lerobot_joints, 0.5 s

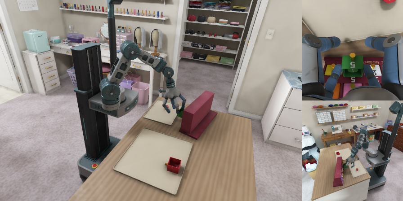R joints 65 -111 21 107 22 39 -3, 495 78 76, 34 -8 -94, 79 56 24, 77, tips 0 -48 157, 48 0 157, 0 49 157, -48 0 157. Torso joints 525. Base. Camera 765 -961 744, -35 79 -50, 90 43 5
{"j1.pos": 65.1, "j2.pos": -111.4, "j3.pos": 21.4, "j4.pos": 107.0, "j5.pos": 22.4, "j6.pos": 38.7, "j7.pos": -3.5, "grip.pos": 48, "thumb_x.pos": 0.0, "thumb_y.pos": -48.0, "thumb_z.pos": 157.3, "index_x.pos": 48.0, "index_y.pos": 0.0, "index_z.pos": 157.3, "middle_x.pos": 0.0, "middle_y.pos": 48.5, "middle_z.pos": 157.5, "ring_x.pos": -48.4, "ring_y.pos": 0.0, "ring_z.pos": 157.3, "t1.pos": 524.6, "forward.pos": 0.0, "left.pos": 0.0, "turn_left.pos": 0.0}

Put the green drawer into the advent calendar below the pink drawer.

{"j1.pos": 65.4, "j2.pos": -112.6, "j3.pos": 23.2, "j4.pos": 108.5, "j5.pos": 24.3, "j6.pos": 33.4, "j7.pos": -2.1, "grip.pos": 39, "thumb_x.pos": 0.0, "thumb_y.pos": -48.1, "thumb_z.pos": 157.4, "index_x.pos": 48.1, "index_y.pos": 0.0, "index_z.pos": 157.3, "middle_x.pos": 0.0, "middle_y.pos": 25.5, "middle_z.pos": 151.5, "ring_x.pos": -25.5, "ring_y.pos": 0.0, "ring_z.pos": 150.7, "t1.pos": 524.7, "forward.pos": 0.0, "left.pos": 0.0, "turn_left.pos": 0.0}
